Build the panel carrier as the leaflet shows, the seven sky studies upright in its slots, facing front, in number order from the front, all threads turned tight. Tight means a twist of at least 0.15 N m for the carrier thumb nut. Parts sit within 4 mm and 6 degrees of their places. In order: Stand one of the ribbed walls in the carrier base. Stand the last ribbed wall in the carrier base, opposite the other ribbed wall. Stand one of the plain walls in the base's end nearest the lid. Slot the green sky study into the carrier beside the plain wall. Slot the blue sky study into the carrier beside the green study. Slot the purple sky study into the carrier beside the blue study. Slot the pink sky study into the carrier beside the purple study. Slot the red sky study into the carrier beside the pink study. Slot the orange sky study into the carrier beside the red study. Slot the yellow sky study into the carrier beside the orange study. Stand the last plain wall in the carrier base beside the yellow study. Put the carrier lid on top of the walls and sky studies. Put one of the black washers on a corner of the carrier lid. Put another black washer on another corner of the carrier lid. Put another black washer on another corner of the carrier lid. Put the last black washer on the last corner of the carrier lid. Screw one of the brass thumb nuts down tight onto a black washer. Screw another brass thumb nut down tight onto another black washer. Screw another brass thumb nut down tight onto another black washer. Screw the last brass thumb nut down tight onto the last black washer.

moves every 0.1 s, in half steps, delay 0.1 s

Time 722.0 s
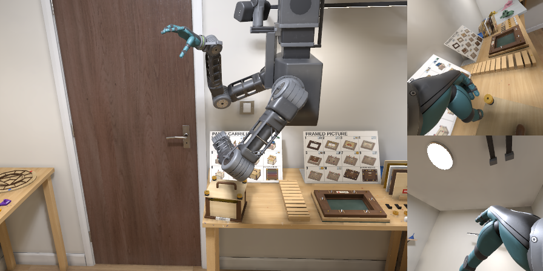C521 R470542630439533428453412500096t515488623i521606624m504606625r487607622e520624715 L542708658500600501415500447032t515476625i524430626m507430625r490460566e529651560

L510500492
L520502485
L527504482
L524504482
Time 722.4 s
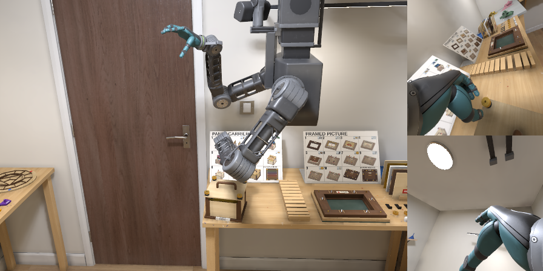C521 R470542630439533428453412500096t515488623i521606624m504606625r487607622e520624715 L544709655500600501415500447032t515476625i524430626m507430625r490460566e530651558

L515504488498500499500
L506506494
hold
hold
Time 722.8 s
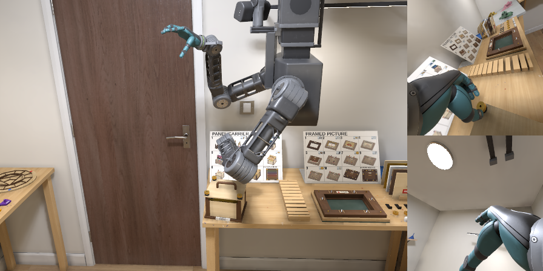C521 R470542630439533428453412500096t515488623i521606624m504606625r487607622e520624715 L547709654500600500415500447032t515476625i524430626m507430625r490460566e531652556

hold
L498510499t501499500i500502500m500501500
L497518501501500503500m500502500
L498524499t500499500
L498522499t500499500
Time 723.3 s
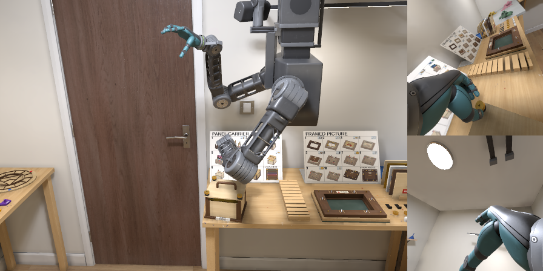C521 R470542630439533428453412500096t515488623i521606624m504606625r487607622e520624715 L547711653500600500415500447030t515476625i524431626m507431625r490460566e532652556

L500516500
L500510500
L500506500
hold
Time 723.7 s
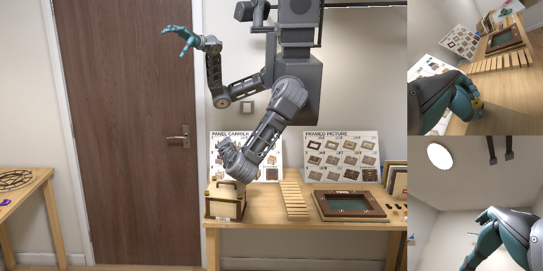C521 R470542630439533428453412500096t515488623i521606624m504606625r487607622e520624715 L547715654499600500415499447029t515475625i524432626m507432625r490460566e533653557

hold
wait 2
L500500500500494500500
L500502500500474500500
L500502500501454498500t500495500i500507500m500505500
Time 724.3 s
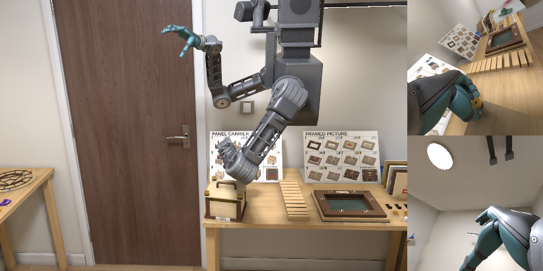C521 R470542630439533428453412500096t515488623i521606624m504606625r487607622e520624715 L547715654499600500417499444029t515475625i524432626m507432625r490460566e534653555

L501502498501444498500
L501500498500444500500t500495500i500507500m500505500
L500500500502464501500t500500499m500505500
L500500500502488501500t501491497i499506498m499504498
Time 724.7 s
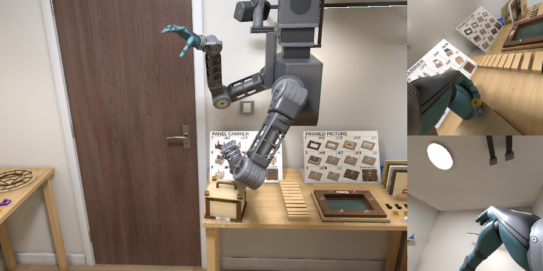C521 R470542630439533428453412500096t515488623i521606624m504606625r487607622e520624715 L547716653500600499445500417020t515471625i524438626m507436626r490460566e541655547

Lt503474491i498513495m499512495r500499498
Lt505460481i497520491m499519490r500500497
Lt504466485i497517493m499516492r500500497
Lt503471488i497515494m498515493r500500497
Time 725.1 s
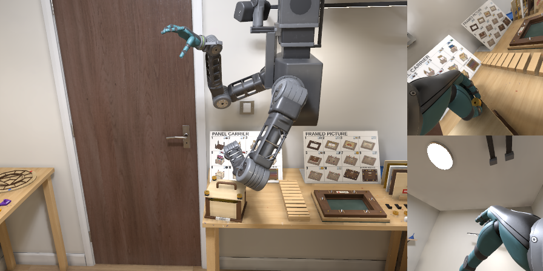C521 R470542630439533428453412500096t515488623i521606624m504606625r487607622e520624715 L547716653500600500446500416015t516469624i524440625m507437625r490460564e542655547

L499498502500502500500t503465483i496518492m497518491r500500497
L499500502500508500500t504463481i496519491m499519490r500500497
L499500502500514500500t504461481i495521491m500520490r500500497
L498500503500524500500t503463482i495520492r500499497
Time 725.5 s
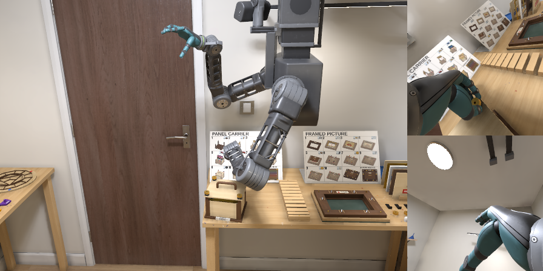C521 R470542630439533428453412500096t515488623i521606624m504606625r487607622e520624715 L547716653500600500444500417014t516468624i525441625m504438625r490460560e541655548

L496502502500534500500t503464483m501519491
L495502504500538500500t502465484m502517492r500499498
L496500502499538502500t500467485i499520492m501516493r500499499
L498500499499538502500t497469486i499518493m498514493
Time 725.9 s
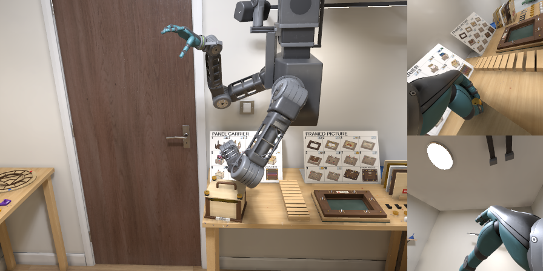C521 R470542630439533428453412500096t515488623i521606624m504606625r487607622e520624715 L547716653500600500428500431015t519469624i522439626m508439625r490459557e536654552

L497502501500536500500t496471488i498517494m499513494r499499499
L497500501498532499500t495473489i497515494r499499499
L499500502500530500500t495475491i496514495m499512495
L499500502500528500500t494476491i497514495
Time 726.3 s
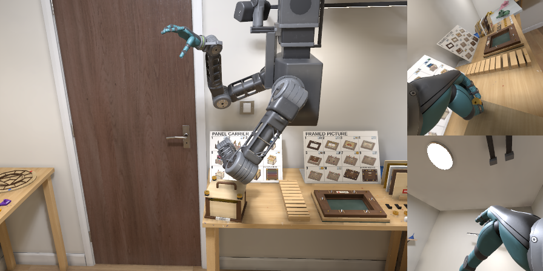C521 R470542630439533428453412500096t515488623i521606624m504606625r487607622e520624715 L547716653500600500412500453015t519469624i525440626m507439625r489457556e531652559

L499500502499526502500m499511495
L499500502499524502500
L499500502500524500500
L498500503500526500500t493474489i497515494m500512494
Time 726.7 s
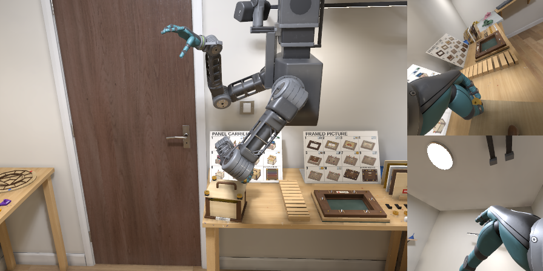C521 R470542630439533428453412500096t515488623i521606624m504606625r487607622e520624715 L547716653499600500405499468014t519468624i524440626m505439625r489457556e529652562

L498500503500526500500
L498500503500518500500t493473489m501513494
L499500504500512500500t493471488i497515494m501514493
L501500503500510500500t492471487i497516494m500515493
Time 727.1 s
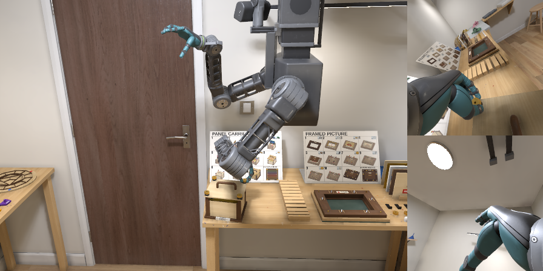C521 R470542630439533428453412500096t515488623i521606624m504606625r487607622e520624715 L547716653500600500401500483014t519468624i524440626m505439625r489457556e527651567

L499500502500510500500
L501500503500510500500t491472488i496514495m499514494
L499500504500510500500
L499498504500508500500
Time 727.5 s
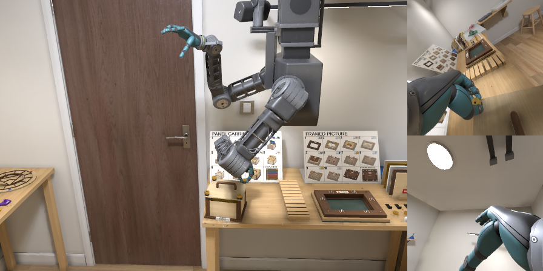C521 R470542630439533428453412500096t515488623i521606624m504606625r487607622e520624715 L547716653500600500401500489013t519468624i525442625m505439625r489457556e526651568

L499498504500508500500t490474489i497513495m501514493
L499500504500510500500
L499500504502510501500t490475490
L499500504502510501500t489476490m500513494
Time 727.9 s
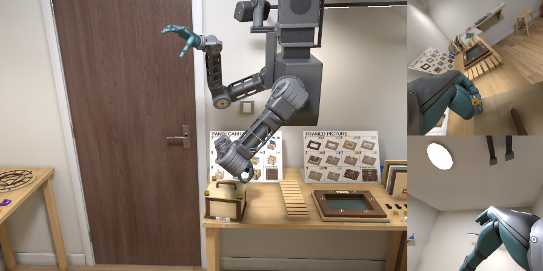C521 R470542630439533428453412500096t515488623i521606624m504606625r487607622e520624715 L546716653500600500400500495014t518468624i525441626m506438625r489457556e526650570

L499498504500510500500i497512495
L499500502500496500500
hold
L502500501500498500500
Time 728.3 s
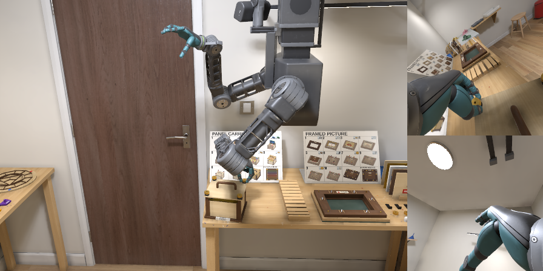C521 R470542630439533428453412500096t515488623i521606624m504606625r487607622e520624715 L546716653500600500400500497015t516468624i525441625m505438625r489457556e525650570

L501500503
hold
Lt495486496i498507498m500508497
Lt500499500i500501500m500501500
Lt500502500i500498500m500498500
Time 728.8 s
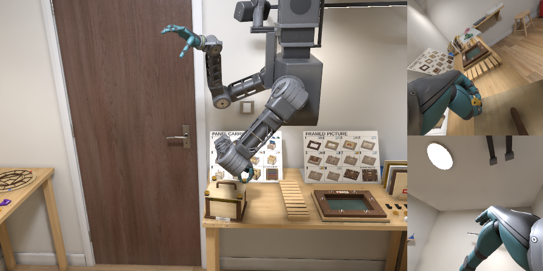C521 R470542630439533428453412500096t515488623i521606624m504606625r487607622e520624715 L546716653500600500400500496015t515469624i524441625m505437625r489457556e526650570

Lt499504500i500496500m500496500
Lt498507499i500490499m500492499r500501502
Li500490499m501491499r500501505
Lt500503500i499493500m501496500r501503506
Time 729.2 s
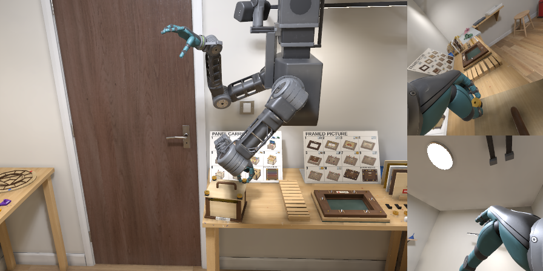C521 R470542630439533428453412500096t515488623i521606624m504606625r487607622e520624715 L546716653500600500400500496024t515473624i525436625m505433625r489457556e526650570

Li499498500m501500500r501502506
Lr500501505
L500498500i500501500r500500504
L500484500
